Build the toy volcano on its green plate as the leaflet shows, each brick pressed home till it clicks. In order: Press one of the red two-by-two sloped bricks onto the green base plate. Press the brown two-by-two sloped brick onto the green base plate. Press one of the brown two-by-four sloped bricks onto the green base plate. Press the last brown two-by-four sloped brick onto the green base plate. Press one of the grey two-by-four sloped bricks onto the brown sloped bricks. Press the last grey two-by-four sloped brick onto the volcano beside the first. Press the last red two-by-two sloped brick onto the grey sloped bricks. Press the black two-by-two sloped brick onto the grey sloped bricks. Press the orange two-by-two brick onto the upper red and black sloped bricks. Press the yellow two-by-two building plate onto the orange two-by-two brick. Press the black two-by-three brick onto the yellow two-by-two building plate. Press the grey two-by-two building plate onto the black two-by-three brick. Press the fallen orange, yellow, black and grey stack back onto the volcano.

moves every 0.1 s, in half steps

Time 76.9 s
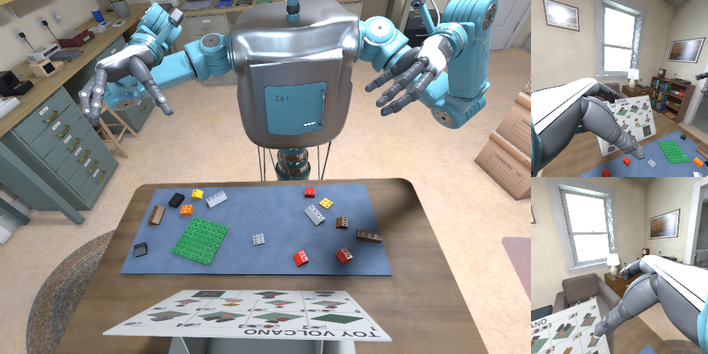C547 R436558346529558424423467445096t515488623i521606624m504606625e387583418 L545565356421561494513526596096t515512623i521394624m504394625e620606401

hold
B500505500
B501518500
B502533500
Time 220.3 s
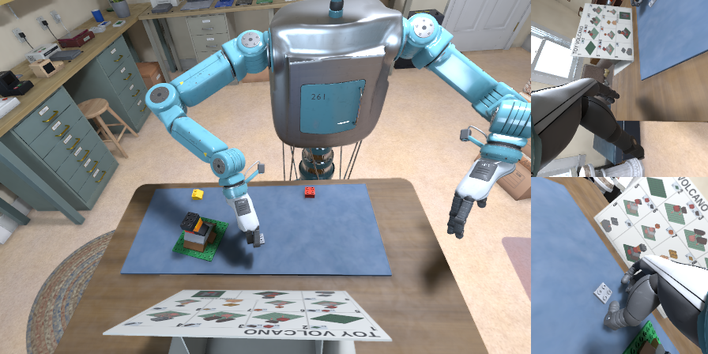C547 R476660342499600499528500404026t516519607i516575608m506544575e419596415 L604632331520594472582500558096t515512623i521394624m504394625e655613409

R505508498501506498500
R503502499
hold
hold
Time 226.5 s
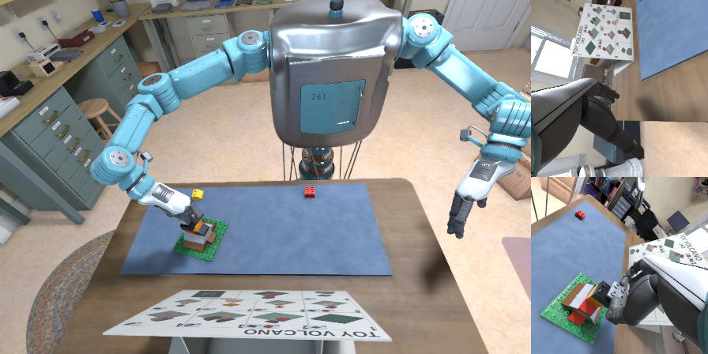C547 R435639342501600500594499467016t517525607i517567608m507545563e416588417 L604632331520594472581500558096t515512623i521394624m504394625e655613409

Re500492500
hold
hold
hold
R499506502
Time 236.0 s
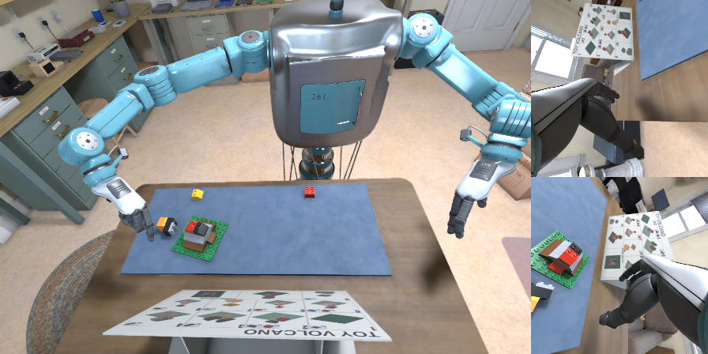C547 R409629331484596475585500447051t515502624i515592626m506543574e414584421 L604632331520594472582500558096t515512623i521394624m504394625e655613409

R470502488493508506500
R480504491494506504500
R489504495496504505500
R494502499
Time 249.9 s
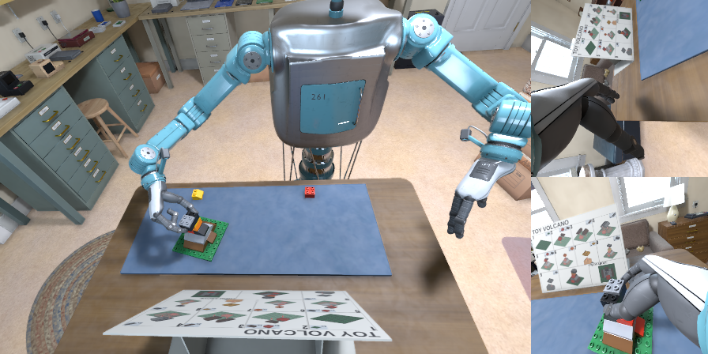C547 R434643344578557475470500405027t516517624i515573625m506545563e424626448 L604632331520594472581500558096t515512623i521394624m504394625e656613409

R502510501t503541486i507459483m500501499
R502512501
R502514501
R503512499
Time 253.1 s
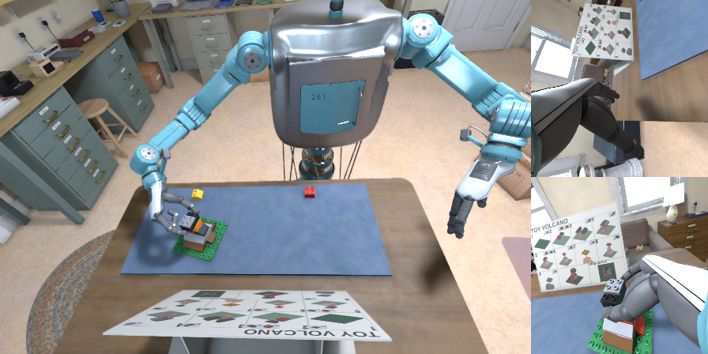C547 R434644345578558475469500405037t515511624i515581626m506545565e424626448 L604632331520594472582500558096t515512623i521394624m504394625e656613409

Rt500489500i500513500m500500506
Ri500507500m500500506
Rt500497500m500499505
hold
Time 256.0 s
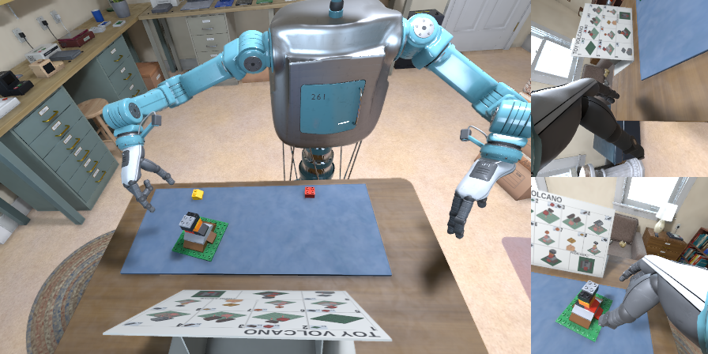C547 R419625355545588486469500405053t515500624i515593626m506544574e412606453 L604632331520594472582500558096t515512623i521394624m504394625e656613409

done
